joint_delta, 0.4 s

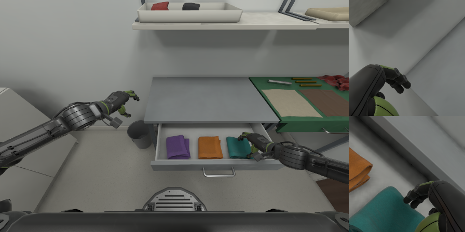R joints 37 92 -78 124 12 -29 76, 364 -367 713, 10 2 -99, 99 11 10, 74, tips 15 2 124, 24 92 125, 7 92 125, -10 40 66, -22 39 60. L joints 41 68 -49 130 30 -45 50, 485 198 888, 44 -17 -88, -82 33 -47, 70, tips 15 -5 124, 24 -89 125, 6 -90 125, -10 -41 66, -21 -39 60. Torso joints 316. Base. Head 0 50. Camera 97 -1 1280, 64 0 -76, 0 -100 0

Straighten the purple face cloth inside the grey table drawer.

R507520516520553495461507t500497500i500503500m500503500r500500500l500500500 L500500500500500500500501t500501500i500500500m500500500r500500499l500500500 B500500500
